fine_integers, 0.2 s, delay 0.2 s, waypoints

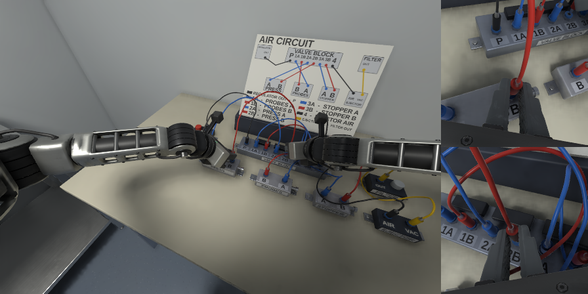R 512 -242 77, 71 8 -70, 11 -99 0, 12. L 478 -33 85, 43 -58 -70, -81 -59 0, 12. Base. Head 0 45. Camera 121 0 476, 71 0 -71, 0 -100 0
51177,-24180,7686,-28527,-1574,-12009,1168,47838,-3285,8522,23313,-11791,9830,1169,0,0,0,10,7860

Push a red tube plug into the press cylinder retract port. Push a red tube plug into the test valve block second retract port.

51152,-24191,6144,-28529,-1580,-12016,0,47796,-3278,7040,23304,-11824,9871,0,0,-1,1,18,7856
